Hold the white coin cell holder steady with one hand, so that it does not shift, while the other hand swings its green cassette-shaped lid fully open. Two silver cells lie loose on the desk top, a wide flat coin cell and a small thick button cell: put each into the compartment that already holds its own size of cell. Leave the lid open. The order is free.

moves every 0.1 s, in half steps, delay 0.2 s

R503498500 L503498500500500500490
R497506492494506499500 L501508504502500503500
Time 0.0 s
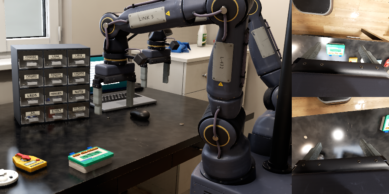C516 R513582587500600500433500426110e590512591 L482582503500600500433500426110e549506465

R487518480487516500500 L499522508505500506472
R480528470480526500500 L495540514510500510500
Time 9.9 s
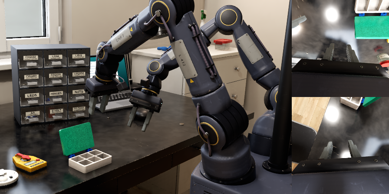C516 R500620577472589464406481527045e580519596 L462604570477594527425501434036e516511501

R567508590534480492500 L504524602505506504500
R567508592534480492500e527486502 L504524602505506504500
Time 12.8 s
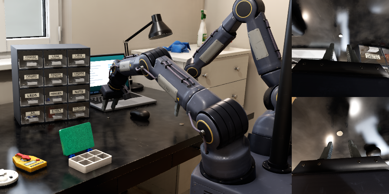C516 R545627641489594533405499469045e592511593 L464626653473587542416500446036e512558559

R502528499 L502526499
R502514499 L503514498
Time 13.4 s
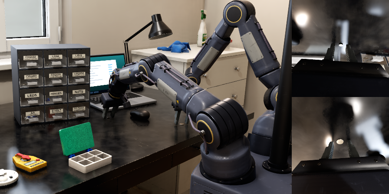C516 R545635641489594532405500469039e586515594 L464635653473587542416500446031e512562560

R500500497500500500477 L502498499500500500478
hold
hold
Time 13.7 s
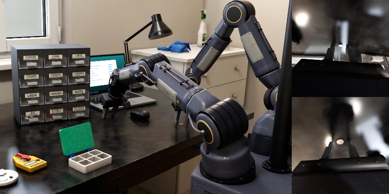C516 R545635641489594532405500469039e586515594 L464635653473587542416500446031e512562560

L500498497
hold
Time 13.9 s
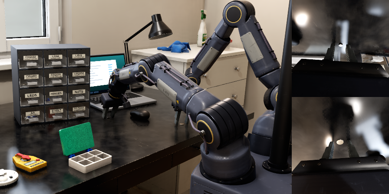C516 R545635641489594532405500470023e586515594 L464635653473587542416500446019e512562560

R500498500500500500494 L500498497500500500497
hold
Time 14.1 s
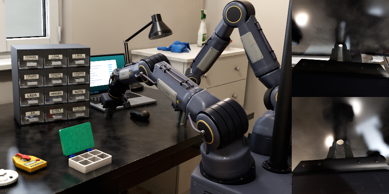C516 R545635641489594532405500469019e586515594 L464635653473587542416500446011e512562560

R502498499 L502498499500500500497
hold
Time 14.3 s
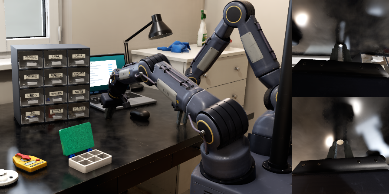C516 R545635641489594532405500470019e586515594 L464635653473587542416500446010e512562560

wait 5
L503498498
hold
hold
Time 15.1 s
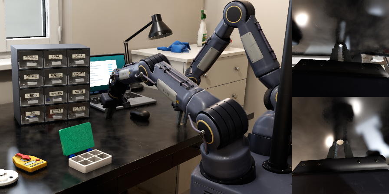C516 R545635641489594532405500469019e586515594 L464635653473587542416500446010e512562560

hold
R497484492500494500500 L501472492
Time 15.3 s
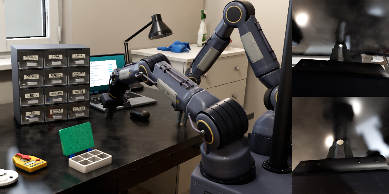C516 R545635641489594532405500470019e586515594 L464635653473587542416500446010e512562560

R491470484500488500500 L501448482
R482458473500482500500 L504440452
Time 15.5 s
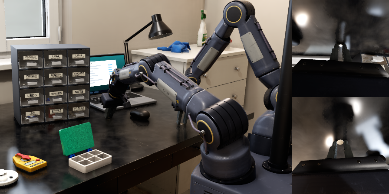C516 R545634641489594532405500468019e587514594 L464633653473587541416500446010e512561559

R475458464502478499500 L507456422
R467462452502476499500 L505472404
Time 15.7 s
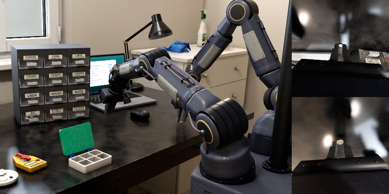C516 R543630638487594531407500462019e591512593 L465627649473587542416500446010e511552556

R461472444500478500500 L506488395
R457484440500482500500 L507496392500500500500
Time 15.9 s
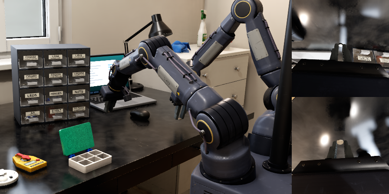C516 R540626633485594531411500454019e593510591 L465623639473587542416500446010e511541548

R456492438500486500500 L508498391
R456496438498488501500 L507498392
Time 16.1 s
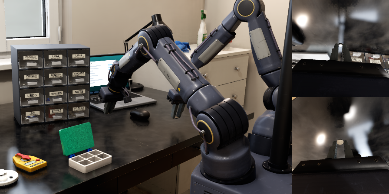C516 R535624627483594529415500448019e593510589 L466623627472586542416500446010e511533540

R459498438498490501500 L506498395
R459498438501490502500 L508496394
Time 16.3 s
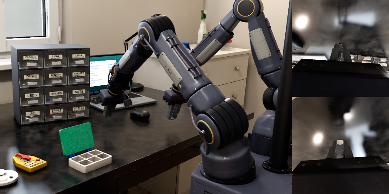C516 R530624621481594528417500444019e591510586 L466623616472586542416500446010e511527533

R459498438501490502500 L508496394
R457498440500490500500 L508498394
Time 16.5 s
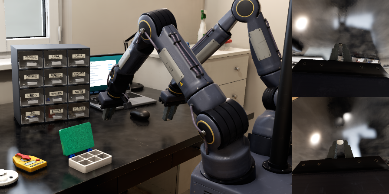C516 R526624614480594528419500441019e588510583 L467623605473586542416500446010e511522526

R457498440500490500500 L508498397
R458496437498488501500 L508498394
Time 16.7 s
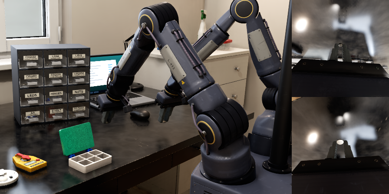C516 R521624608479594527421500438019e586511580 L467622593472586542416500446010e512519518

R460496440498490501500 L508496397
R460498440500490500500 L508496394
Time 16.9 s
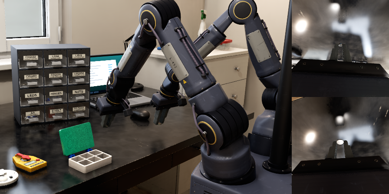C516 R516623601478594526424500435019e584512577 L468622582473586542416500446010e512516510

R457498440500490500500 L506496395
R457498440500490500500 L509498396
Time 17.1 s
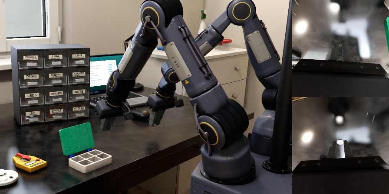C516 R512623595477594525426500432019e581513574 L469622571473586542416500446010e513513501

R459498438500490500500 L508498394
R461498442500490503500 L508496397
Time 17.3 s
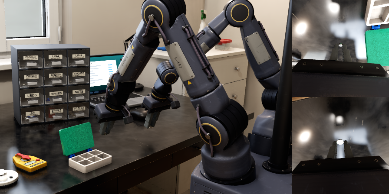C516 R507623588476594525429500430019e578515572 L469622559473586542416500446010e514512492

R462496443500490503500 L508496397
R471498454500492500500 L507496412
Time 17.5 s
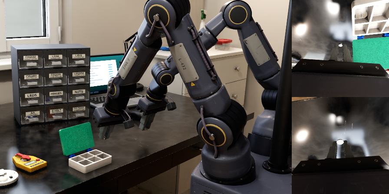C516 R501623580475594523432500427019e576516569 L470621546472586542416500446010e517512482

R479498468500494500500 L505498434
R490498487 L504498465
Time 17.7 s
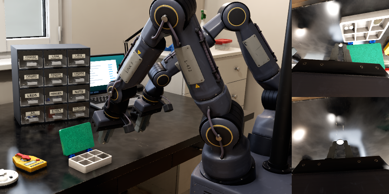C516 R499623576474594523434500425019e574517567 L471621539473586542416500446010e520511475

R498498497498498501500
L502498499
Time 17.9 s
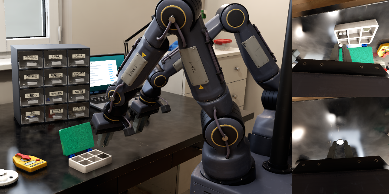C516 R497623575474594523435500424019e573518566 L471621534473586542416500446010e522511472

R503498500
L502502499
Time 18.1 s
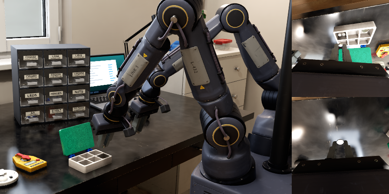C516 R497623575474594522435500424019e573518567 L471621534473587542416500446010e522511472

L505516496
L506530495
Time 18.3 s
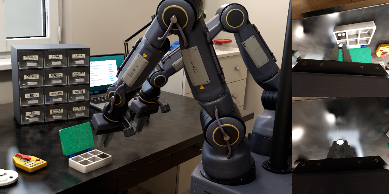C516 R497623575474594522435500424019e573518567 L471621534473587542416500446010e522511472

L506530498
L504518499
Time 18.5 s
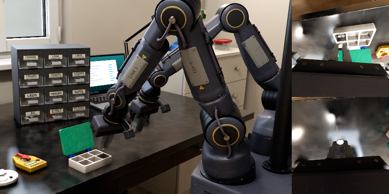C516 R497623575474594522435500424019e573518567 L471626533473587542416500446010e519512472

L504510499
L502508499500500500510
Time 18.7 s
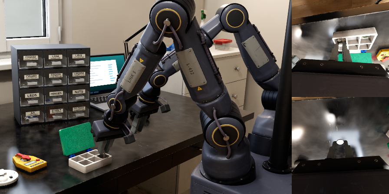C516 R497623575474594522435500424019e573518567 L471627534473587542416500446010e517513473

hold
hold
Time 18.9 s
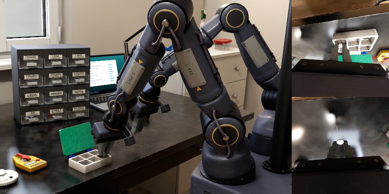C516 R497623575474594522435500424019e573518567 L471628533473587542416500446010e516514473

L503498500
hold
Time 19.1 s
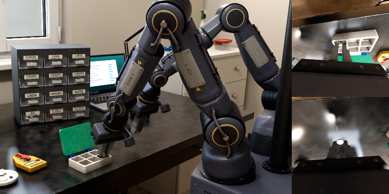C516 R497623575474594522435500424019e573518567 L471628533473587542416500446016e516514473

hold
R499500496 L503494498
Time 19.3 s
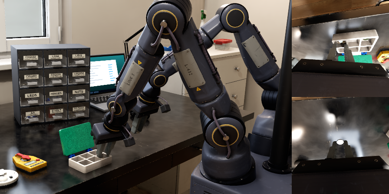C516 R497623575474594522435500424019e573518567 L471628533473587542416500446020e516514473

R486498478500496500500 L500476490500498500500
R471498454500492500500e479516488 L495456476500492500509
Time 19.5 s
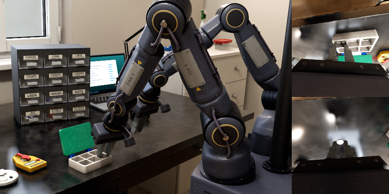C516 R497623574474594522435500424019e573518566 L471628533473587542416500446020e516514473

R456498435500490500500e472524479 L486456445500484500500
R448496424501488502500e466532471 L479466418500476500516
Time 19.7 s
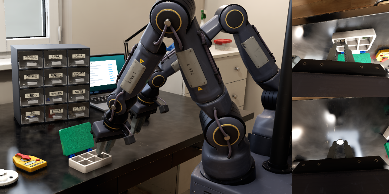C516 R492623568473594521438500422019e571520565 L470623530471587541418500442020e521512471

R445496416501486502500e465536466 L474472402500472500500
R442496416500484500500 L473472400500470500519
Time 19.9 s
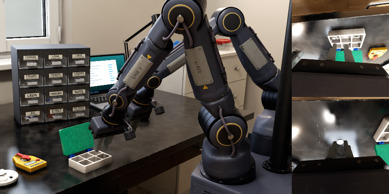C516 R488623562473594521441500420019e567523562 L468620523469587539423500437025e527510469

R443498418498486501500 L474474402500472500500
R442498416498486501500 L474474399498470501508
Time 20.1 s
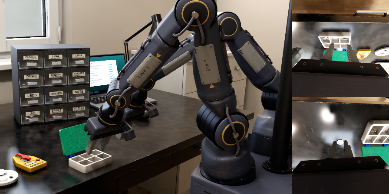C516 R482622553472594519445501416019e564527558 L465618512465587535430501429044e533508469

R444496415500486503500 L476474398498470501500
R443496418501486502500 L474472399500470500507
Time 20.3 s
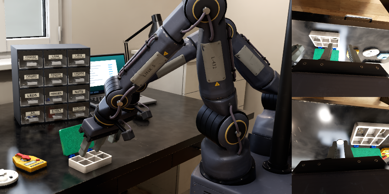C516 R475622544471594517449500414019e560532555 L462615501461587531438500421052e537506471

R443496418500486500500 L476474401500472500500
R444498419498484501500 L474474399498472501507
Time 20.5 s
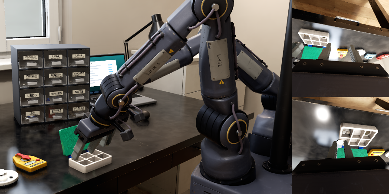C516 R469622535470594516454500411019e556539550 L459612491458587527447500415059e539505472

R454496435500488503500 L477474402500470500500
R466496451500492503500 L477474402500470500504
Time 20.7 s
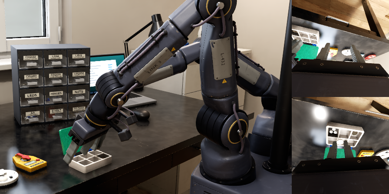C516 R461622525469594514460500408019e552547546 L455609477455587521458500409066e540505473

R482496473 L480478417500476500500
R496498491500498500500 L486484441498482501500
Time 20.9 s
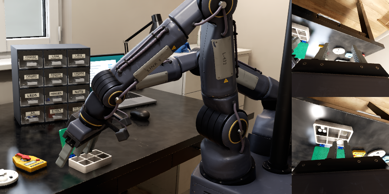C516 R459622521468594513462500408019e549555542 L453607469453587517466501406070e540505472

L495490466
hold
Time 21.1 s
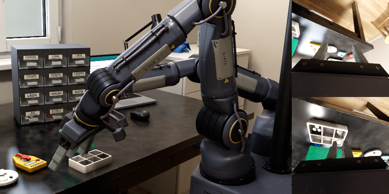C516 R458622519468594513462500407019e549557541 L452605463452587514473500404070e539505472

L502498499
L501498502500500500500
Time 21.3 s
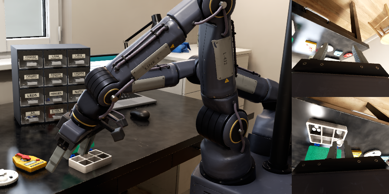C516 R458622519469594513462500407019e549558541 L451605461452587513474500403070e539505472

hold
hold
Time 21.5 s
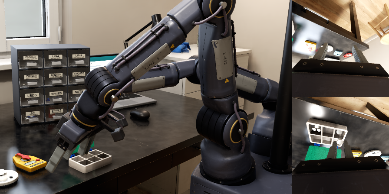C516 R458622519469594513462500407019e549558541 L451605461452587513474500403070e539505472

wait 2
R504498502
R505498504 L504496502
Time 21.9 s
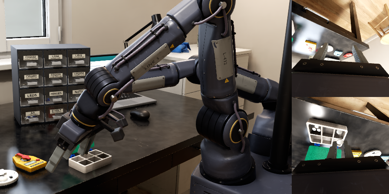C516 R458622519468594513462500407019e548558541 L451605461452587513474500403070e539505472

R505496504
hold
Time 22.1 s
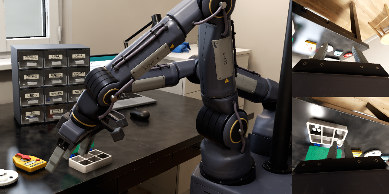C516 R458622520469594513462500407019e549557542 L451605461452587513474500403070e539505472

hold
hold
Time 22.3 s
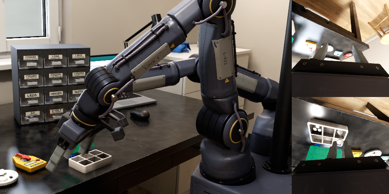C516 R458622520468594513462500407019e549556542 L451605461452587513474500403070e539505472

R502518499
R502534496
R503532498
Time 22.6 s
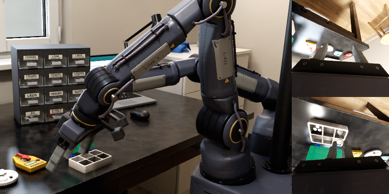C516 R458623520468594513462500407019e549557542 L451605461452587513474500403070e539505472

R502514499
R503508500 L503498500
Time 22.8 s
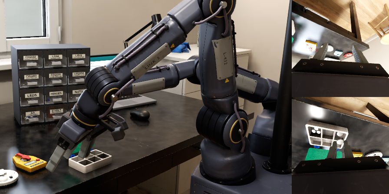C516 R458627519469594513462500407019e548559541 L451605461452587513474500403070e539505472

R503508500500500500510
R503504500
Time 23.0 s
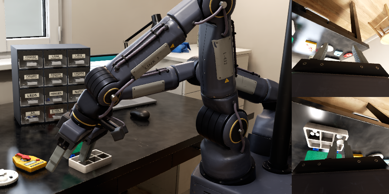C516 R458628519469594513462500407019e548559541 L451605461452587513474500403070e539505472

hold
hold
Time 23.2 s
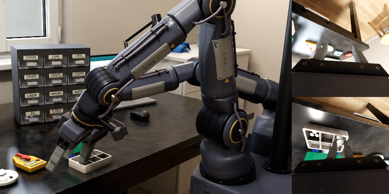C516 R458629519469594513462500407019e548560541 L451605461452587513474500403070e539505472

R503494500
R507474502
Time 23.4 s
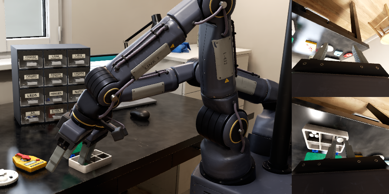C516 R458629519469594513462500407029e548559541 L451605461452587513474500403070e539505472

R511452504498500501518
R530436510
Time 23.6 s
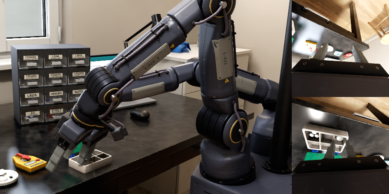C516 R458628519469594513462501407029e548558541 L451605461452587513474500403070e539505472

R549430518500500500519
R558426521
